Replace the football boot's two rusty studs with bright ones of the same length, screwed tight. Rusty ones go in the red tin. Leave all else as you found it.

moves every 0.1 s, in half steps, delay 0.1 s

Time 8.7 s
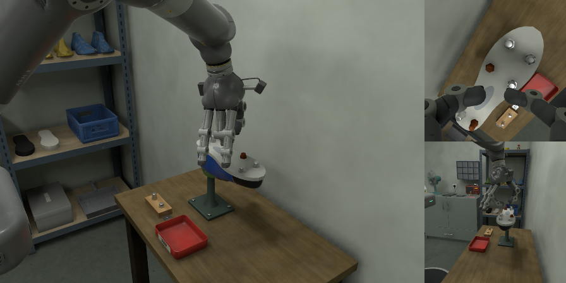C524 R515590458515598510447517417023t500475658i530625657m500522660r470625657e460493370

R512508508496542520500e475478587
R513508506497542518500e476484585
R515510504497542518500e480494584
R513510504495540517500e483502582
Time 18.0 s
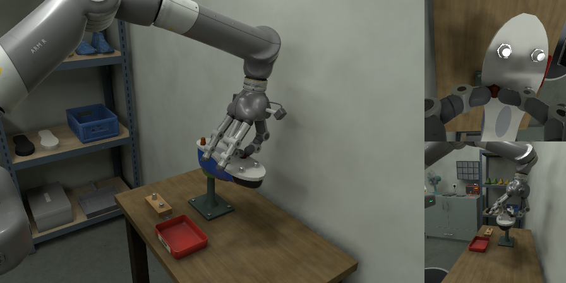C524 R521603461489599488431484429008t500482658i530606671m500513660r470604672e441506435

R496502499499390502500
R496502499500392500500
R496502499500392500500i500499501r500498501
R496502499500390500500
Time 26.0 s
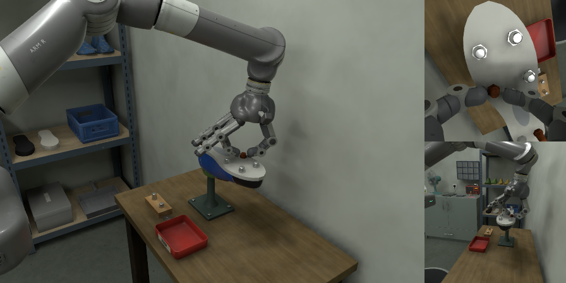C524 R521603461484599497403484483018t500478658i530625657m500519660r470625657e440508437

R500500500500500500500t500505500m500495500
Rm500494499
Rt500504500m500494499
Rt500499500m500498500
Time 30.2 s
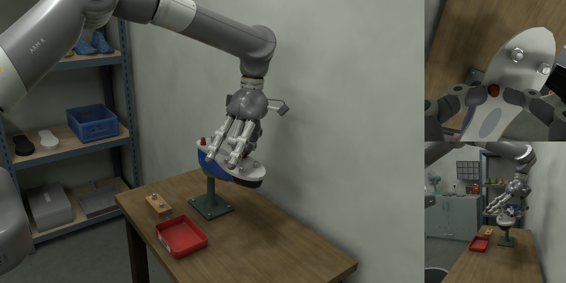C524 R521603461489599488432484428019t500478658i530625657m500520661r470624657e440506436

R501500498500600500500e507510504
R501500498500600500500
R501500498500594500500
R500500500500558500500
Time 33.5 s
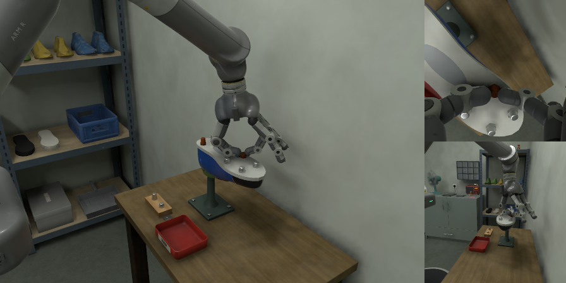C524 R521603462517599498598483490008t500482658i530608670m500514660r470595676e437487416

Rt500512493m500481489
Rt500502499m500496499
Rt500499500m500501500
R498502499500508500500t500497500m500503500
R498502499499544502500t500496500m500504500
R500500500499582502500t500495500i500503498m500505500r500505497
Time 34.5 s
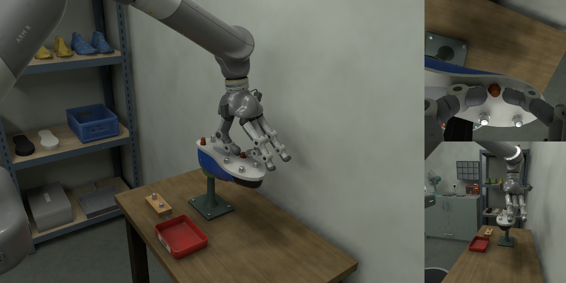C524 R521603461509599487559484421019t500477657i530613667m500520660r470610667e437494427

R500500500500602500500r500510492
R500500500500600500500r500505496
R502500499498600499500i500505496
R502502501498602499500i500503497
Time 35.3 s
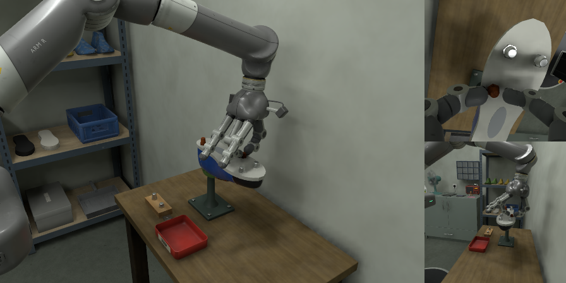C524 R521603461488599489428483433018t500478658i530624657m500520660r470625657e441506436

R501500498500602500500
R501500498500594500500
R501500498500558500500
hold
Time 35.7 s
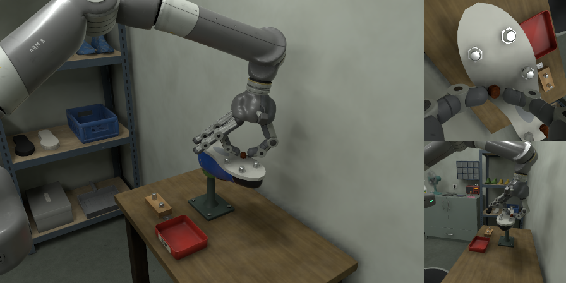C524 R521603461484599500401484502018t500478658i530624657m500520660r470625657e440508438

hold
hold
Rt500505500m500495500
R498500499500500500500
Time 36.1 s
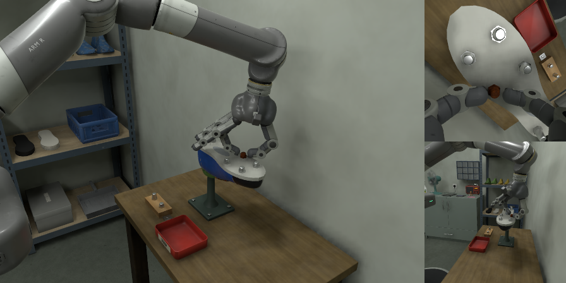C524 R521603461484599501402484510017t500479658i530624657m500519660r470625657e440508438

Rm500495500
Rt500499500m500495500
R500500500m500495500
Rt500502498i500499501m500495497
Rt500510495i500494505m500485491r500497503
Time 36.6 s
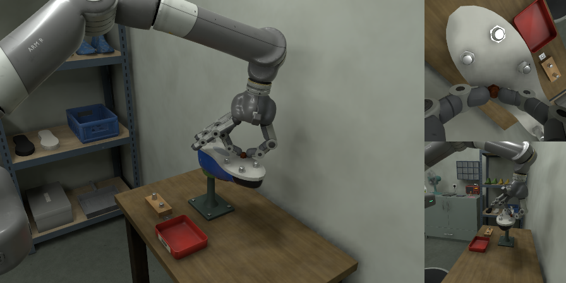C524 R521603461484599501402484510009t500480658i530624657m500513660r470625657e439508438

R500500500500492500500t500516491i500493506m500477483r500493506
R500500500502454501500t500518489i500492506m500474481r500491507
R500502500502412501500t500519489i500492506m500472481r500492506
R500502500500392500500i500492506r500492506
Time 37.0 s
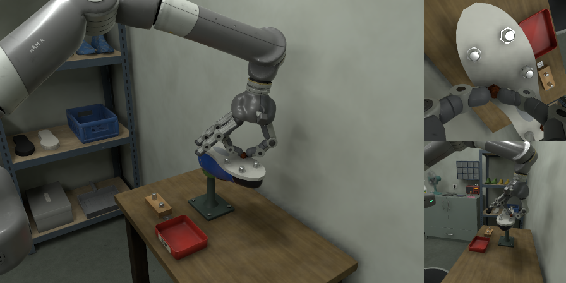C524 R521603461484599498402484486008t500481658i530616664m500513660r470617664e440508438

R498502499500390500500i500492505r500492505
R498502499499390502500i500492505m500472480r500492505
R498502499499390502500t500519488i500492505r500492505
R498502499500390500500i500492505r500492505
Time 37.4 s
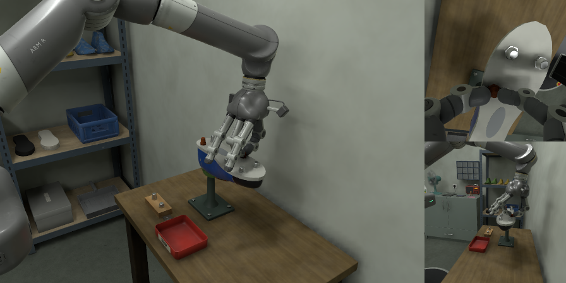C524 R521603461492599485455484412008t500482658i530605671m500513660r470606671e440504435

R496502499500392500500i500492504r500492504
R496502499500392500500
R496502499500390500500i500495502r500496502
R497502497499390502500i500496502r500496502
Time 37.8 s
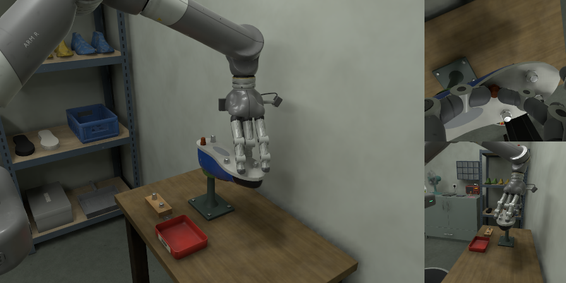C524 R521602461505599484525484405008t500482658i530598675m500513660r470598675e437499431

R497502497499392502500
R497502497500392500500
R497502497500392500500
R497502497500394500500
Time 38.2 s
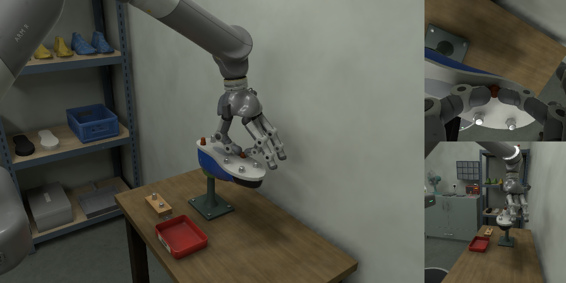C524 R521602462516599494592483464008t500482658i530594677m500513661r470595676e436489420

R499502498499402502500
R499502498499436502500
R499502498502476501500
hold
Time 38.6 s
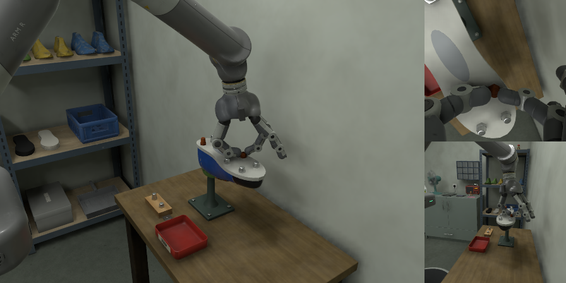C524 R521602462516599502598484512008t500482658i530594677m500513661r470595676e438486413

hold
Rt500516490m500475483
Rt500507496m500488494
Rt500499500m500500501
R499504498500510500500t500498500m500502500
R499502498500546500500t500496500m500503500
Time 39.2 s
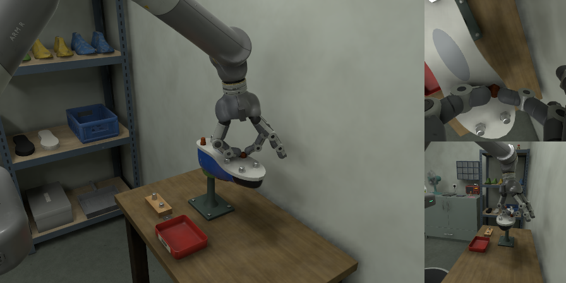C524 R521602462516599502598484511009t500482658i530594677m500514661r470595676e438486413

R498502499500582500500t500495500m500504500
R499500502498598499500i500513493m500506499r500512493
R500500500498602501500t500499500i500517491m500504499r500517491
R502500501500602500500i500517490r500520488
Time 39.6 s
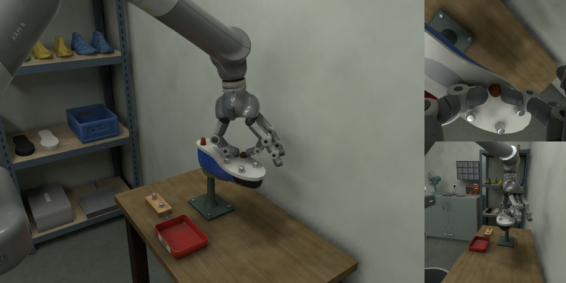C524 R521603461514599492587484453019t500477658i530601673m500519660r470601673e436491423

R502500501500602500500i500516489r500516489
R499500502498602499500i500514490r500511491
R500500500498602499500i500510492m500499500r500508493
R500500500500602500500
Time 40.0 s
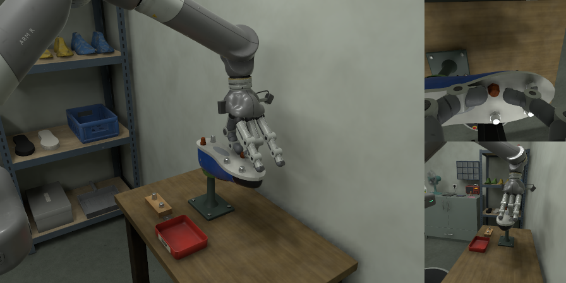C524 R521603461506599485537484408019t500478658i530620661m500520660r470619661e436496430

R502500499500602500500i500502498
R502502501499600502500i500503497
R500502500499600502500r500501499
R501500498500600500500i500504496
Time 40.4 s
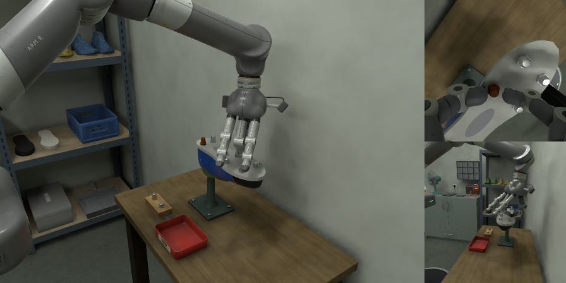C524 R521603461492599486453483413018t500478658i530622660m500519660r470624657e440506436

R501498498500600500500
R501500498500602500500
R501502498500594500500
R500500500500558500500
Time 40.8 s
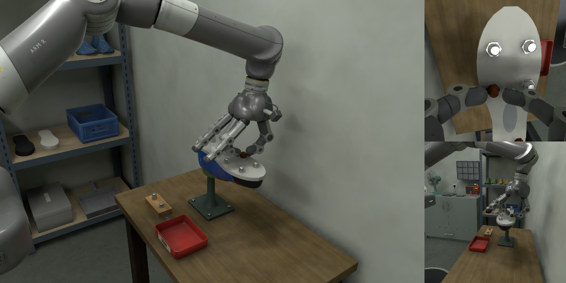C524 R521603461485599494408484463018t500478658i530622660m500519660r470625657e440508438

R500500500
hold
hold
R500498500500500500500t500504500i500503497m500496500
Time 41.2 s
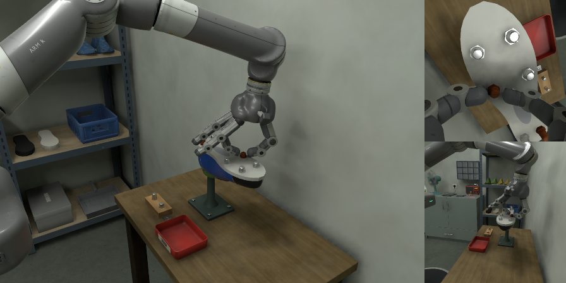C524 R521603461484599498402484488018t500478658i530622660m500519660r470625657e440509439

Rt500505500m500495500
Rt500505500m500495500
Rt500504500m500495500
Rt500499499m500495500
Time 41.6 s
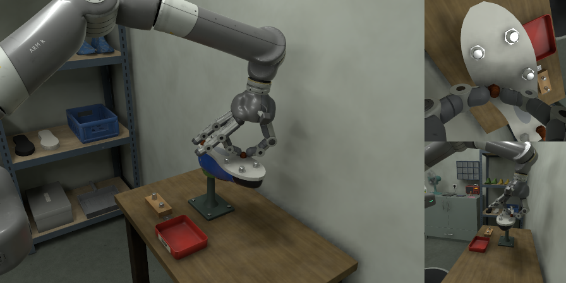C524 R521603461484599498402484488011t500481658i530621660m500515660r470625657e440509439

Rt500503498i500503497m500495497r500499501
Rt500510493i500500499m500485490r500495505
R501502498499492502500t500517489i500496503m500476483r500493506
R500502500500454500500t500518488i500494505m500474481r500493506
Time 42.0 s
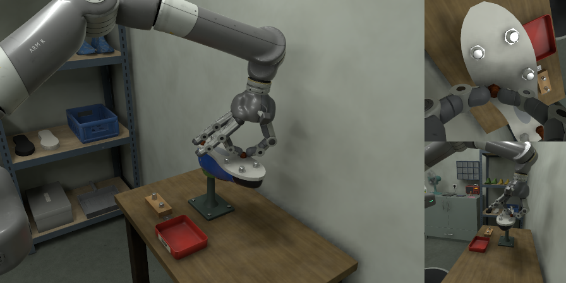C524 R521603461483599498402483485008t500481658i530617664m500513660r470621660e440509438

R498502499500414500500t500520488i500495504m500472481r500492506
R498502499500396500500i500496503r500492506
R498502499499394502500i500496502r500492506
R498502499499394502500i500497502r500492505
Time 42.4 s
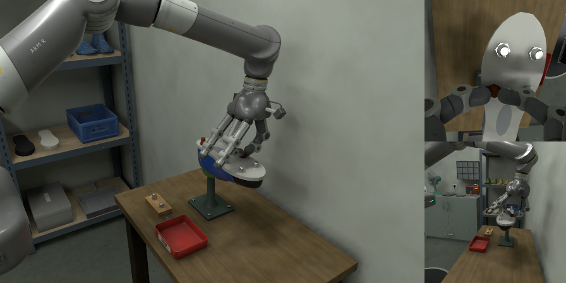C524 R521602461489599487436483425008t500482659i530610669m500513660r470611668e440506436

R498502499502394501500i500498501m500472480r500492505
R498502499502394501500i500495503
R499502498500394500500i500496503r500494503e489464472
R497502497500396500500i500496502
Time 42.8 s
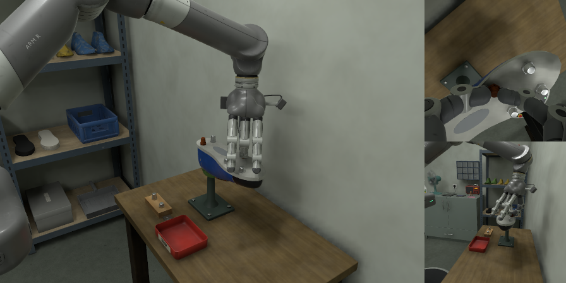C524 R521602461502599484511484402008t500482659i530606672m500513660r470603673e437499432

R497502497500394500500i500498501r500496502
R497504497499394502500i500500499r500496502
R497504497499396502500i500498501r500496502
R497502497500396500500i500496502
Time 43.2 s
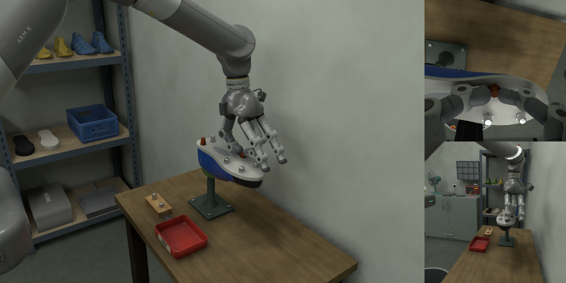C524 R521602461513599490579484440008t500482659i530603672m500513660r470598675e435491423

R497502497500402500500
R499502498500438500500i500497502r500498501
hold
hold
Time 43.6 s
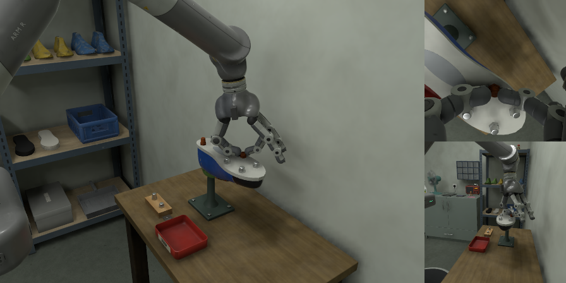C524 R521602462516599497597483483008t500482659i530600675m500513660r470596676e436488417

Ri500500499r500499500
Rt500515491i500501499m500478486
Rt500505497i500501500m500492496
Rt500499500m500501500r500501500
Rt500498500m500502500
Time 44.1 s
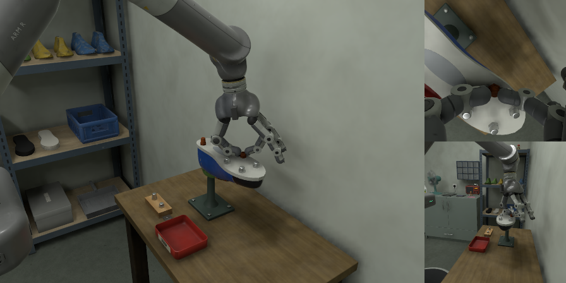C524 R521602462516599497597483483008t500482659i530601674m500513661r470595676e436487417

R499502498500508500500t500496500m500503500
R498502499500544500500t500495500i500499500m500504500
R499500502500582500500i500509494m500506500r500514492
R501498502500598500500i500516490m500504500r500521487
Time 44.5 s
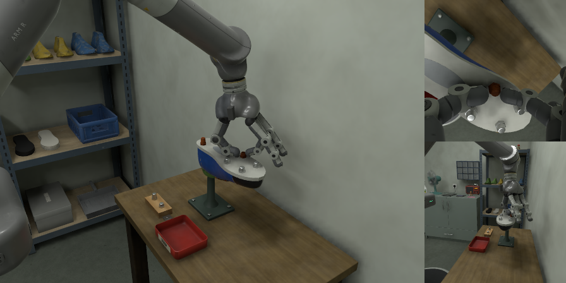C524 R521603461514599492587484453017t500478659i530601674m500518661r470599675e435490421

R502500501498602499500t500500499m500502500r500520487
R502500501498602499500i500511491r500515489
R501500502500602500500i500506495r500510492
R500500500500600500500i500506495
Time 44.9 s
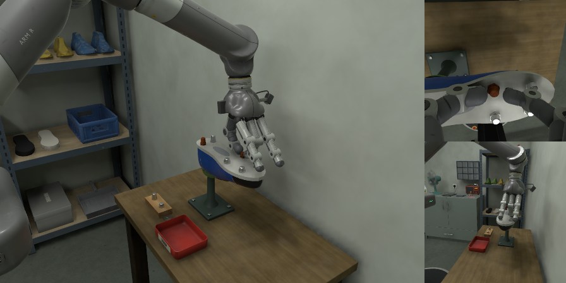C524 R521602461505599484527484405019t500478658i530615665m500520661r470621660e436497431

R501500498499600502500i500505496
R500500500499602502500i500505496m500499499
R502502501500602500500i500505496r500501499
R502500499500600500500i500505496
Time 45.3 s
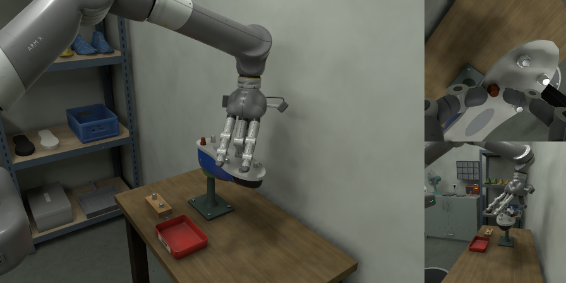C524 R521603461493599485461483409019t500478658i530619662m500520660r470624658e438503435

R501500498500600500500i500505495
R501500498500600500500e509512505
R501500498499600502500i500504496
R501500498500602500500
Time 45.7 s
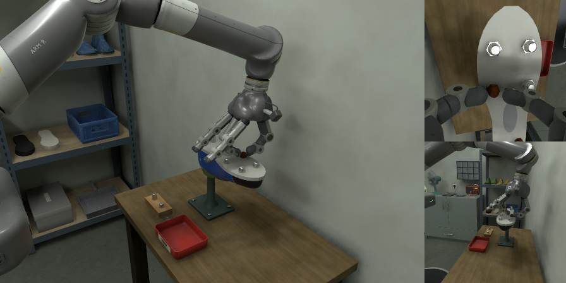C524 R521602461484599496406483472019t500478658i530620661m500520660r470624657e441508437

R500502500500594500500
R500500500500556500500
R501500498500518500500
R501498498500502500500i500505496
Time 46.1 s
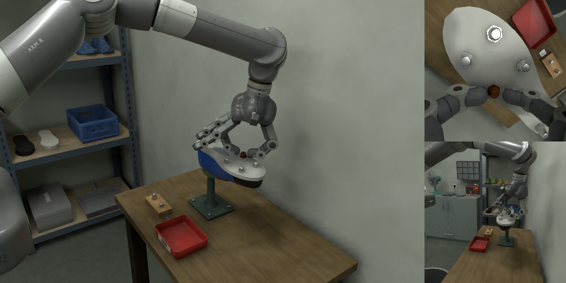C524 R521603461484599503403483516019t500478658i530621660m500520660r470624657e439509439

hold
Rt500504500i500503497m500496500
Rt500505500m500495500
R499500502e498506508
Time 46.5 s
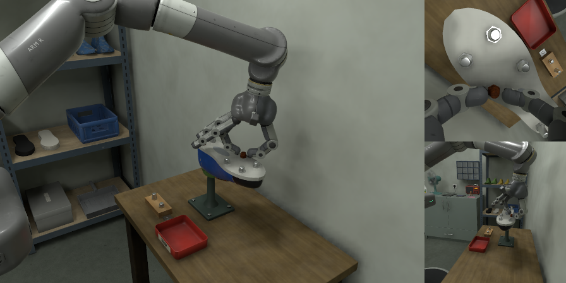C524 R521602461484599503403483517015t500479658i530625657m500518660r470624657e439509439

Rt500504500m500495500
Rt500499500m500495500
Rm500499500
R498502499t500506496i500496503m500490494r500497503
Rt500513492i500493506m500481487r500493506
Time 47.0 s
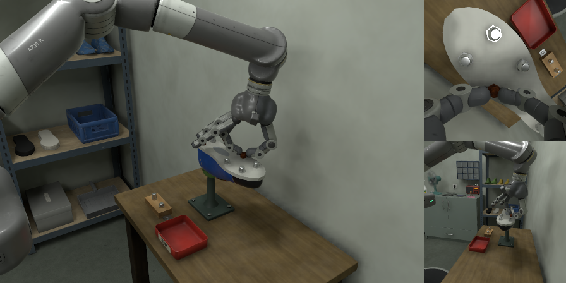C524 R521602461484599503403483516009t500481658i530625657m500513660r470624657e438509440

R500500500500494500500t500518489i500493506m500474482r500493506
R500500500500464500500i500492506r500492506e503508503
R500502500500428500500t500519489i500492506m500473482r500492506
R500502500500410500500i500492505m500473481r500492506
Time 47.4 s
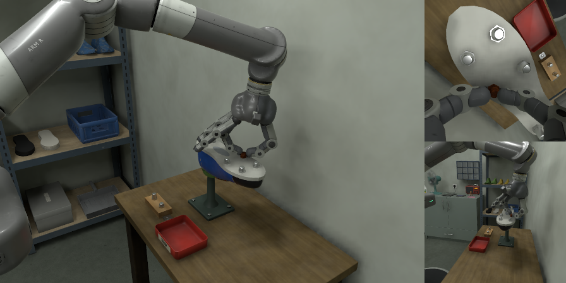C524 R521602461484599501401484505008t500481658i530617663m500513660r470617663e439510440

R498502499499402502500i500492505r500492505
R498502499499400502500t500519488i500492505r500492505
R498504499500400500500i500492505r500492505
R498504499500398500500i500492505r500492504
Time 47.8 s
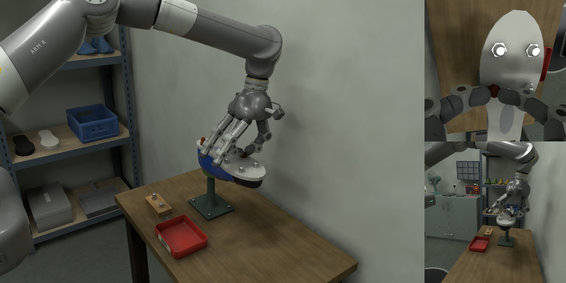C524 R521602461487599489423483438008t500482658i530607670m500513660r470607670e439508438

R496502499499398502500i500491504
R496502499499400502500
R496504499502400501500i500495502r500495502
R496504499502398501500
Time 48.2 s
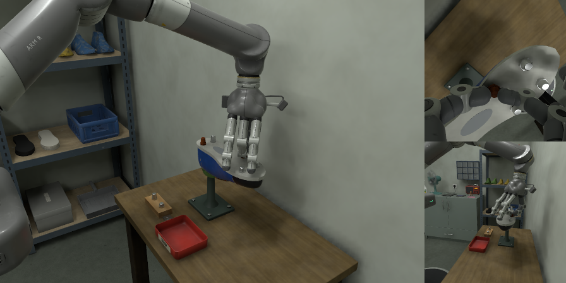C524 R521602461498599483488483402008t500482658i530596675m500513660r470599674e437503435

R496502499499398502500
R497502497499400502500
R497504497500402500500
R497504497500430500500
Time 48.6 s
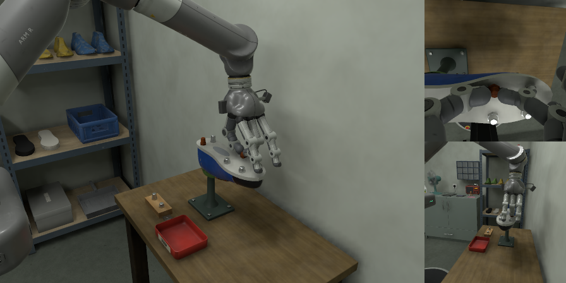C524 R521602461510599487560484422008t500482658i530594676m500513660r470595676e434494429

R497502497500470500500
hold
hold
Rt500512492m500480488
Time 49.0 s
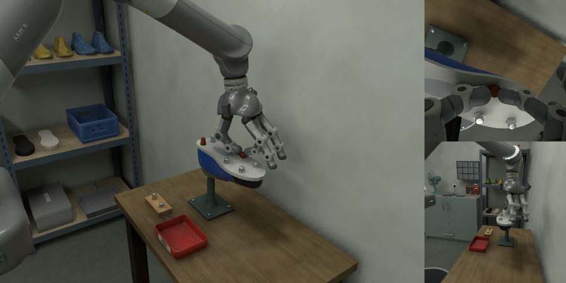C524 R521602462514599491582484445008t500482658i530594676m500513660r470595676e434491424

Rt500503499m500495498
Rt500499500m500501500
R499504498499502502500t500497500m500502500
R499504498503502505500t500496500m500504500
R500502500506500510500t500495500i500504498m500506500r500504498
R501500498509498513500t500497500i500515492r500515492
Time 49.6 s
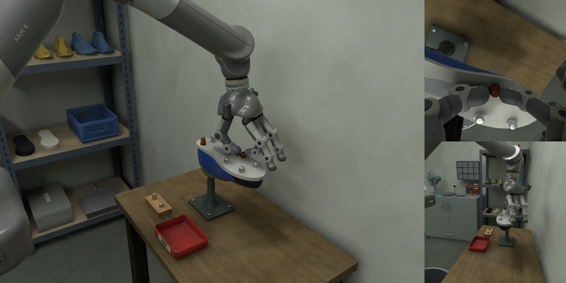C524 R521603461511599492582486444014t500479658i530594676m500516660r470595676e435491424

R502500499509500513500t500499500i500517491r500520489
R502498499509500511500i500516490m500501500r500519488
R500500500507500510500i500514490r500515489
R501500498504500507500i500512491r500510492
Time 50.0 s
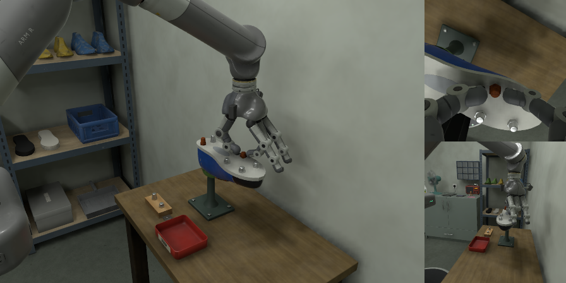C524 R521603461502600498583497445019t500477658i530613666m500520660r470616664e439492421

Rr500506495
Ri500505496
hold
Rt500505500m500496500r500501499
Ri500501499m500495500
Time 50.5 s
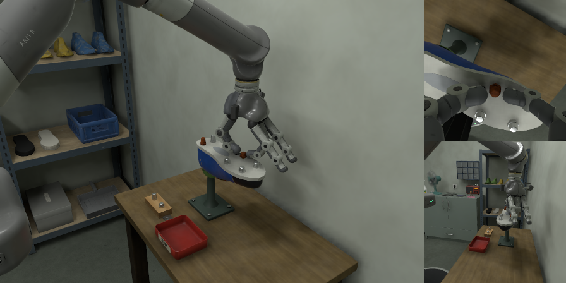C524 R521603461500600499583500445018t500478658i530624658m500519660r470624658e441493420

Rt500505500m500495500
Rt500504500m500495500
Rt500504500m500495500
Rt500502498i500499501m500495497
R500500500t500508494i500494505m500484490r500494505
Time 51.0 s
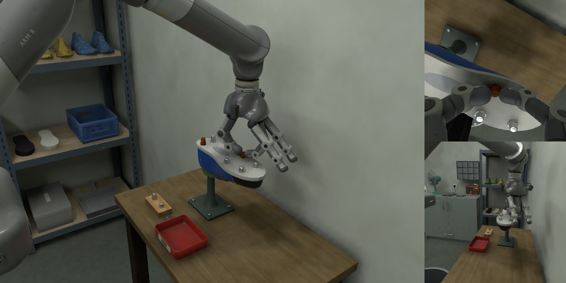C524 R521602461500600499583500445009t500483659i530624657m500515661r470624657e441493420

Rt500515489i500493506m500475482r500493506
R500500500502494499500t500517488i500492506m500472480r500492506
R500500500502458499500t500519488i500492506m500470479r500492506
R499500502500420500500i500492506r500492506
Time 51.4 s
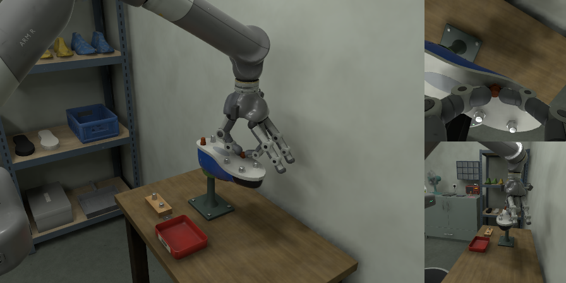C524 R521603461500600500586500450009t500483658i530617663m500515661r470616664e441493420

R499500502500402500500i500492505r500492505
R499500502500400500500i500492505r500492505
R499500502500402500500i500492505r500492505
R499500502500402500500i500492505r500492505
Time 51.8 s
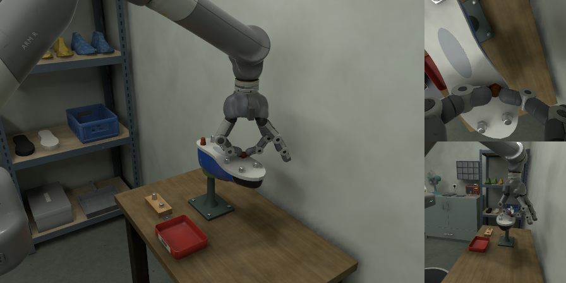C524 R521603461500600500596500530008t500483659i530606671m500515661r470606671e445492414

R498500501502400501500i500492504r500492505
R498500501502400501500
R498500501500402500500i500495502
R498498501500408500500
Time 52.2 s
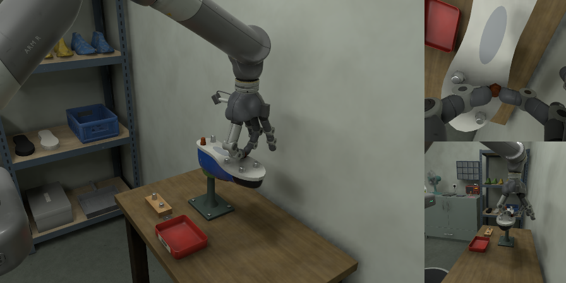C524 R521603461500600500556499583008t500483659i530598675m500515661r470598675e447492410

R496494501499444502500
R498490501499482502500
R498488501
R500484500
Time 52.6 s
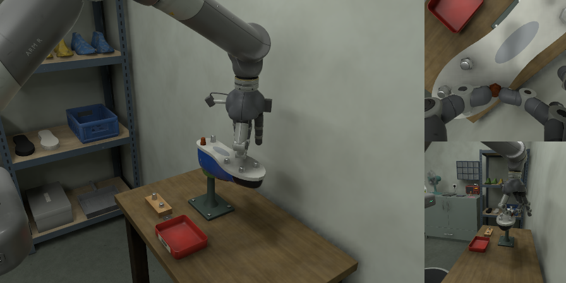C524 R521601462500600500524500597008t500483659i530596676m500515661r470598676e449492407

R501480498
R501476498
R500484500
hold
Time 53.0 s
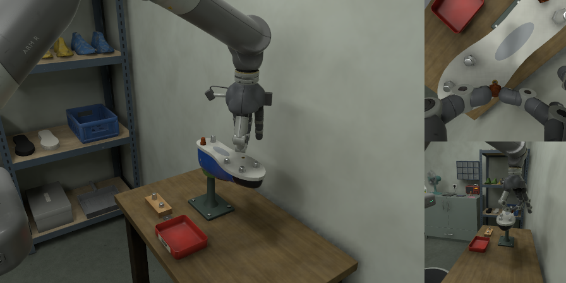C524 R521597462500600500525500597008t500483659i530596676m500515661r470598676e448491407

hold
R491484495500514500500
R478468490499528498500
R458466480499538498500
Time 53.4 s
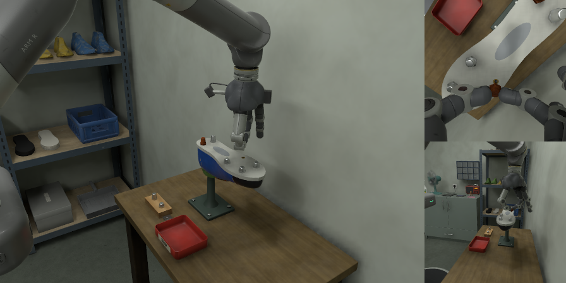C524 R519593461501600500535500594008t500483659i530596676m500515661r470598676e445488406

R437474472499546498500
R421484465497552497500
R406492459497558495500
R401504455497560495500
